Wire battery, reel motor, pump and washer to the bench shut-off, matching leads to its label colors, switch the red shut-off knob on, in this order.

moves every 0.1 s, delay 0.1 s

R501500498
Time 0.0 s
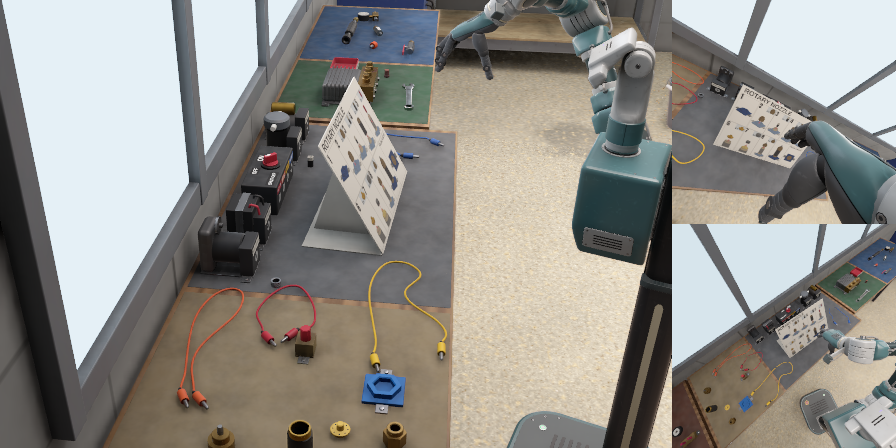C531 R573671698500600500410500544096t515488623i521606624m504606625r487607622l472604602e649652743

B502499498
B508498494
B517496488
B527493482
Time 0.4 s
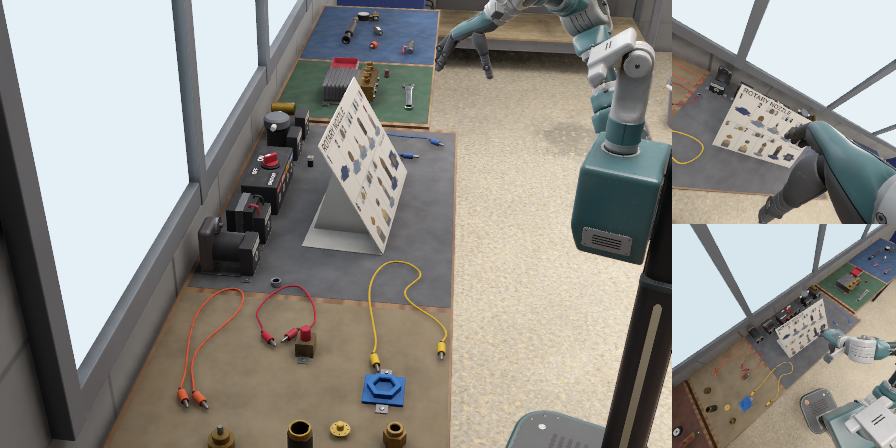C531 R572671699499600500411500545096t515488623i521606624m504606625r487607622l472604602e649652744

B535491476
B542488471
B548487467
B553485464
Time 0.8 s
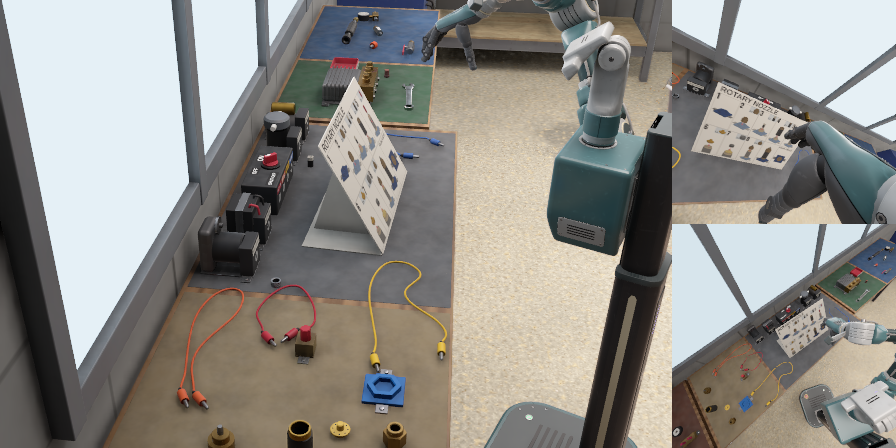C531 R565671716500600499414500551096t515488623i521606624m504606625r487607622l472604602e645652754

B556484461
B558483459
B559483459
R501499498 B558484459
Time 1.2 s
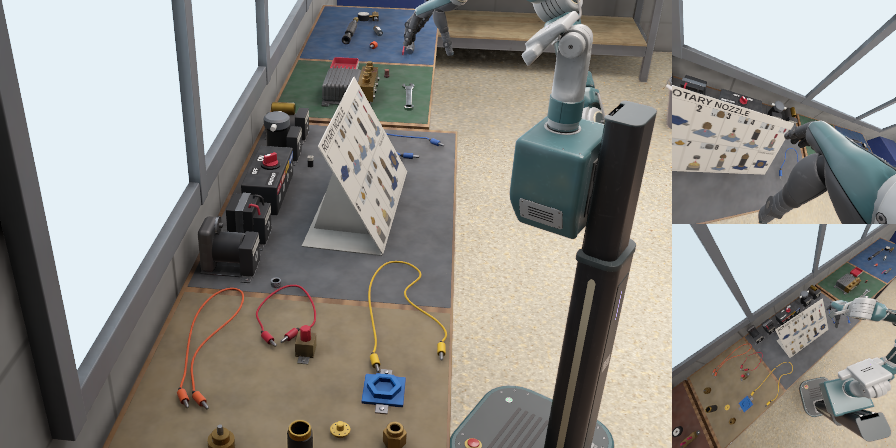C531 R555671743500600499420500560096t515488623i521606624m504606625r487607622l472604602e639652771

B556484461
B553485463
B549486466
B542488470
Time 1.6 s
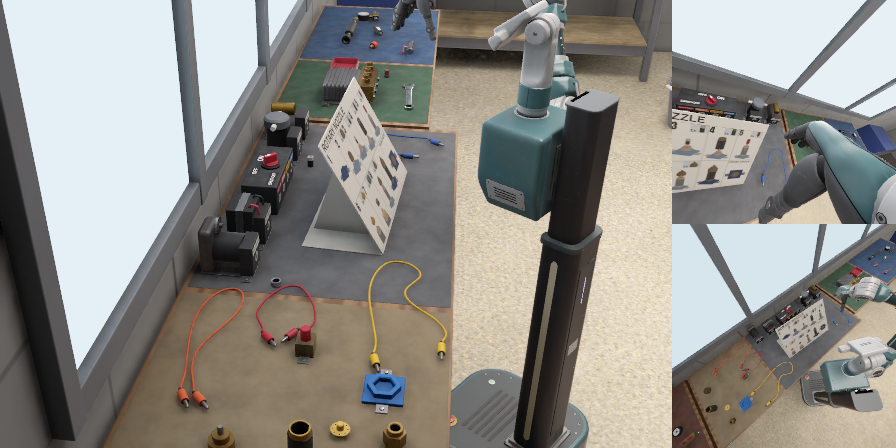C531 R549671770500600499427500568096t515488623i521606624m504606625r487607622l472604602e636652789

B535491475
B527493481
B519496487
B510497493
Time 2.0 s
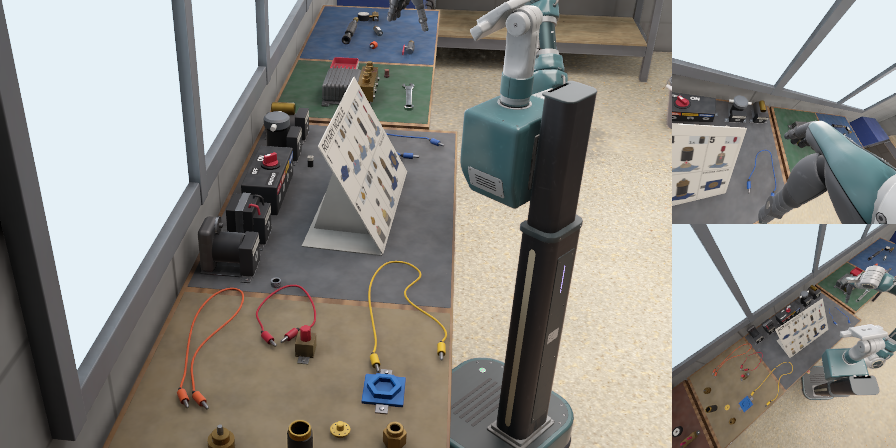C531 R547671786499600499432500573096t515488623i521606624m504606625r487607622l472604602e635652801

hold
hold
hold
hold
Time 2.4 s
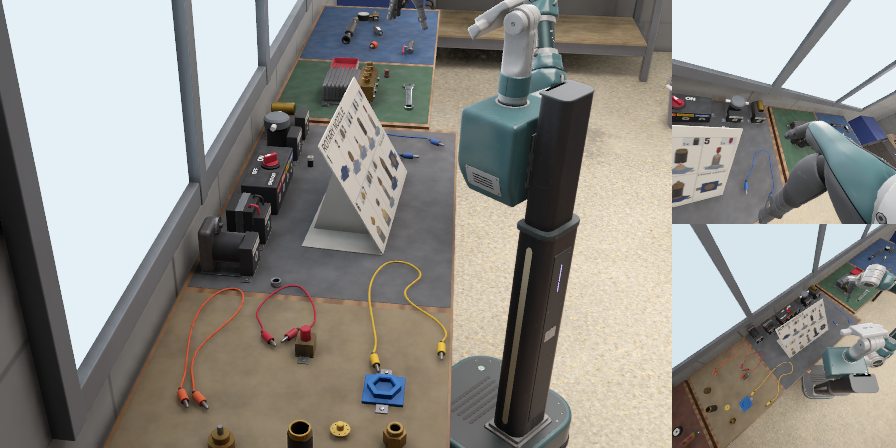C531 R547671788499600500432500573096t515488623i521606624m504606625r487607622l472604602e635652803

hold
hold
hold
hold
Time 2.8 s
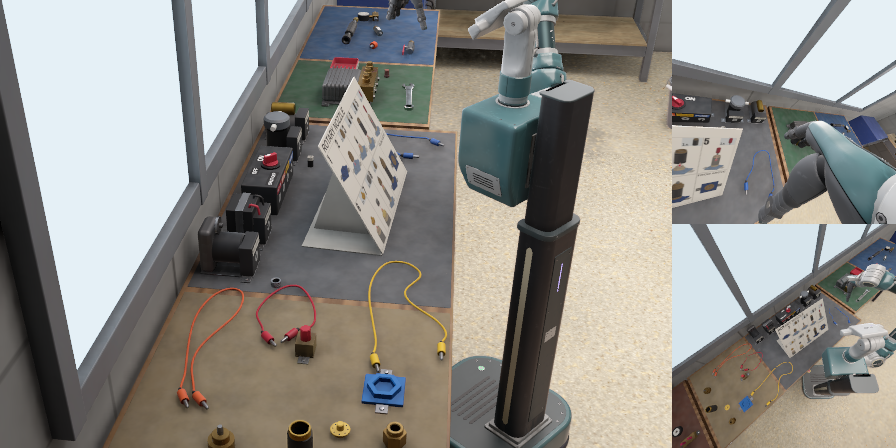C531 R547671788500600499432500573096t515488623i521606624m504606625r487607622l472604602e635652803

R500509505500501499500t500503501i500497501m500497500r500497500l500498501
R499520513499503499500t500508501i500492501m500491500r500491500l500494503
R498534525496509497500t500512501i500489501m500488500r500488500l500492504
R498543532494513496500t500512500i500488500m500488500r500488500
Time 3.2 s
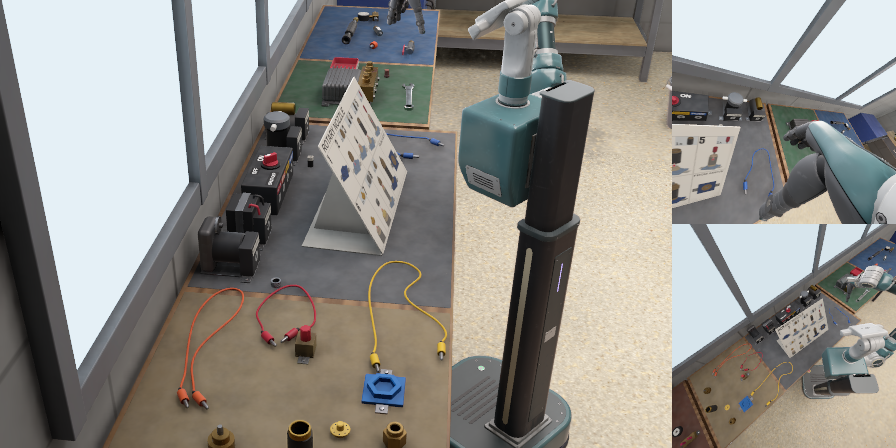C531 R547676792500600498434501575092t515493624i521600626m504601625r488601622l472601604e635654805

R498550537493516495500t500511500i500489500m500488500r500488500l500496502e499518517
R499553538493516495500t500512500i500489500m500488500r500488500l501493503e499519517
R499553538493516495500t500512500i500489500m500488500r500488500l501489503e498521518
R499553538493515496500t500511500i500496500m500498500r500495500e497524519
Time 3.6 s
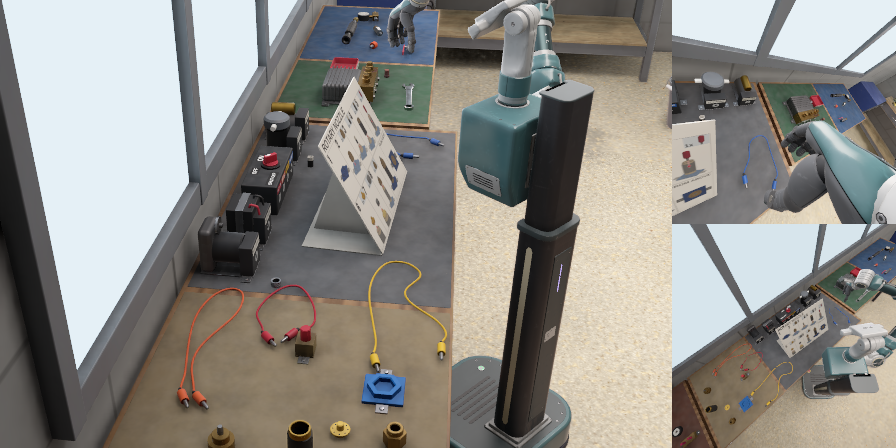C531 R546696807506599488452514587063t515508624i521585626m504586625r488586622l472593608e634661812

R498554538493515497500t500501500m500499500l500497501e497524518
R499554538493515497500t500499500i500499500m500499500r500498500l500496500e496525517
R499554538493514498500t501513498i500491499m500494499r500498500e496526517
R500554537493514498500t500501500i500498500m500498500l500500499e495527516
